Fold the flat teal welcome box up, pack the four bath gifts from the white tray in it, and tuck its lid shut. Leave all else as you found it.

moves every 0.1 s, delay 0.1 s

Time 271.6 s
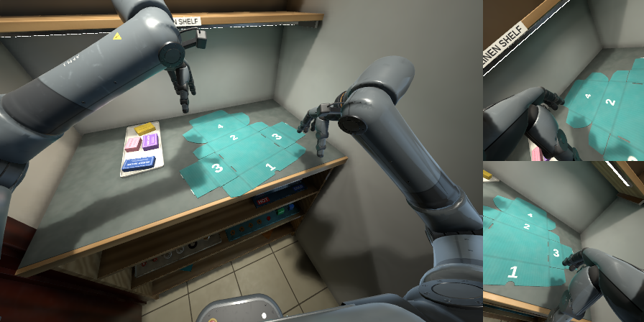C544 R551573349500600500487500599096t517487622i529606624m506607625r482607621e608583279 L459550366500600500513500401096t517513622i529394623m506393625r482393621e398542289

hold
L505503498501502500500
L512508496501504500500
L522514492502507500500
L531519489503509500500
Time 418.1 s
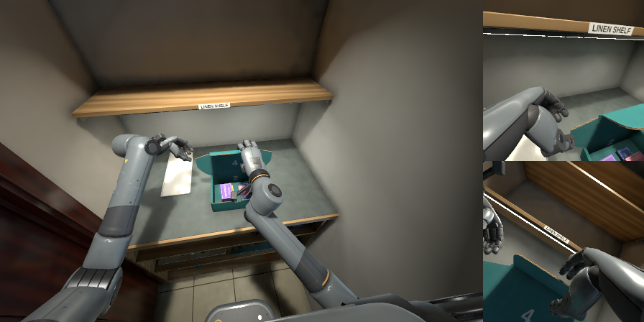C544 R499602363478567571491426567051t517513624i527580625m506581624r484581621e568623254 L443612373561579509515499401034t517478623i526428624m506428624r485428621e416611262

R513481496472499496500e502489546
R522488502474498498500e500489538
R536500513479497501500
R548510522484497505500
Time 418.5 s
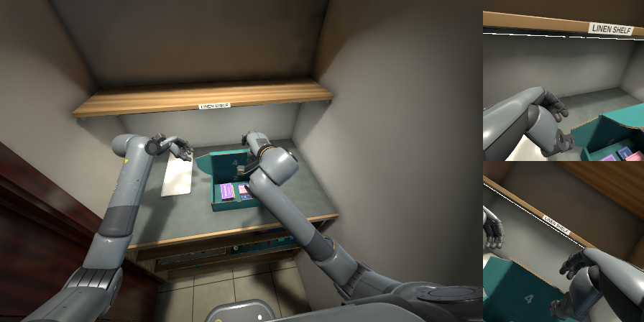C544 R508596362480589541486456589052t517512623i527581625m506581624r484581621e571618269 L443612373561579509515499401034t517478623i526428624m506428624r485428621e417612263

R555515527486497507500
R554515528486497508500t500504500i500496500m500497500r500496500
R545516529485497511500t500505500i500495500m500495500r500495500
R532518531484497514500t500505500
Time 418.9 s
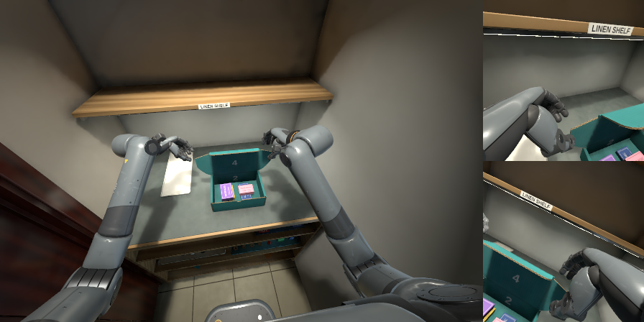C544 R529602373468593519485475596049t517514623i526579625m506580624r485579621e577614273 L443612373561579509515500401034t517478623i526428624m506428624r485428621e416612263

R520520534483497517500t500504500i500495500m500496500r500495500
R510519533483498519500t500504500i500495500m500496500r500495500
R505516526486499516500t500504500m500496500
R502511517491499511500t500501500i500499500m500500501r500498500
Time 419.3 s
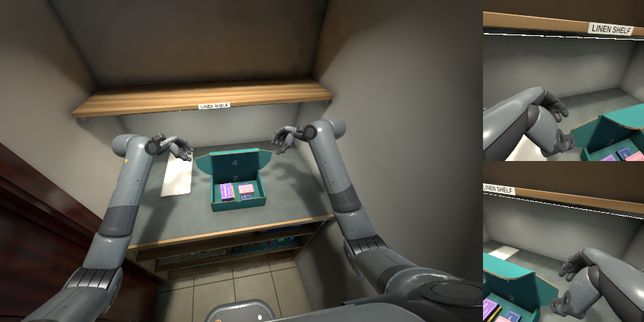C544 R537610386445583495485496599038t517519623i526573625m506575624r485573621e575609284 L443612373561579509515499401034t517478623i526428624m506428624r485428621e416612263

R500504508496500505500t500509499i500494499m500498500
Rt500501500i500499500
R499500499t500508499i500495499m500497499
Rt500497500i500503500m500499500
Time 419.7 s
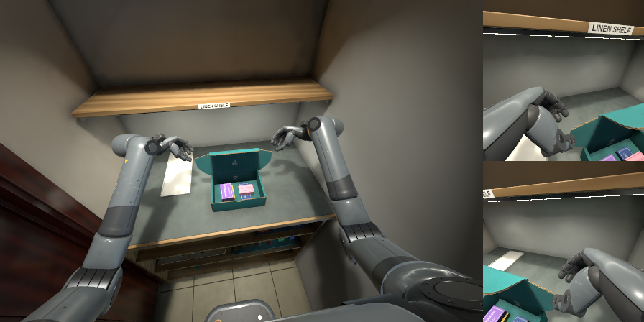C544 R537612389439579489484501599030t517524623i526569624m506572624r485572621e575607286 L443612373561579509515499401034t517478623i526428624m506428624r485428621e417612263

hold
Rt500497501i500502501r500499500 Lm500501500r500502500
R498503499t500502500i500499500 L503503500500499500500t500497500i500501500
R494507498t500499500i500501500 L506507501t500500501i500500501m500500501
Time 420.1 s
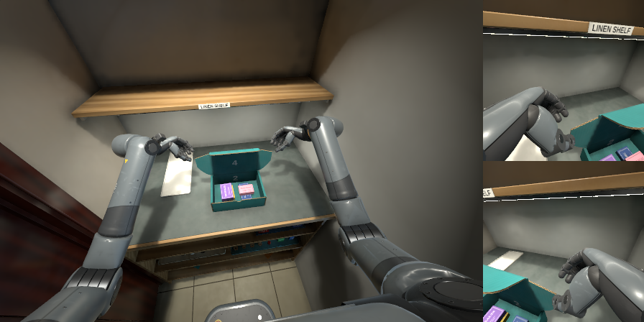C544 R536612389439579490484501599033t517522623i526571625m506572624r485572621e574608286 L443612373561579509515499401033t517478623i526428624m506429624r485428621e417612262

R490513497499501500500t500501500i500499500m500499500 L511513502499499500500t500496500i500502500m500501500
R487519497r500499500 L514518503499499500500t500501500i500501500r500501500
R487519497t500503500 L515519503499499500500t500499500i500502500
R489514498500501500500t500499500r500499500 L512515503m500501500r500502500
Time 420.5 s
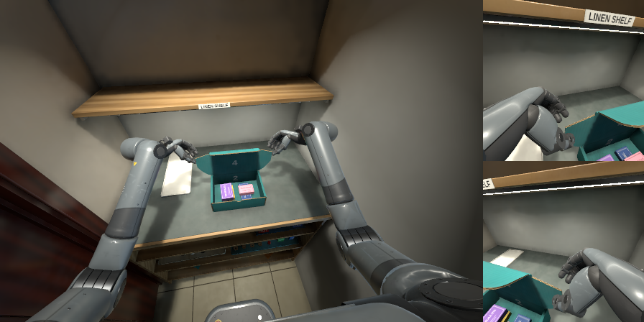C544 R532619388439579489485502599031t517523623i526570625m506571624r485571621e572610283 L448618374561579509517498401030t517476623i526430625m506429624r485430621e420613262

R493508499t500501500i500499500m500498500r500496500 L508510501500499500500t500499500i500501500r500503500
R496505498t501509498i500495499r500495500 L504506500t501491498i500505498m500503499r500505500
R498503498t500503500i500497500m500497500r500497500 L503502500t500497500i500505500m500503500
Rt500503500i500496500m500495500r500497500 Lt500496500m500505500
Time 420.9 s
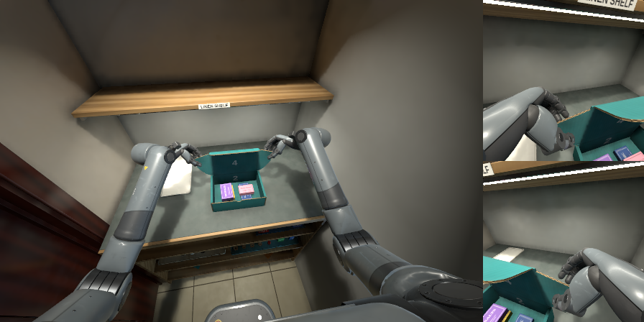C544 R529622387439579490486502599024t517528623i525568624m506569624r486567621e571611282 L451622375561579510518498402024t517472623i525433624m506431624r486434621e422614262

Rt499501501i500497500r500498500 L501500500i500502501
Rt500501500i500499500m500499500 Lt500493499i500503499m500502500
R500500500t501512497i499493498m500497499 Lt500501500i500501500
Rt500501500i500499500m500499500 Lt500497499i500503499m500501499
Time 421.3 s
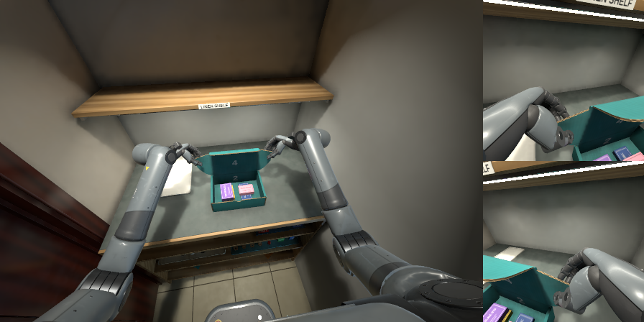C544 R529622387439579490486502599019t517529623i525565624m506566624r486565621e571611282 L452622375561579510518498402017t517469623i525436624m506435624r486435621e422614261

Rt501507498i500496499m500497499 Lt500502500i500499500m500501500
Rt499494502i500503501m500501501 Lt500501500i500501500r500502500
Rt500497501r500497500 Li500499501m500499501r500503500
R499500500t500505499i500498500m500499500 L500500500t500494499i500504499m500501500
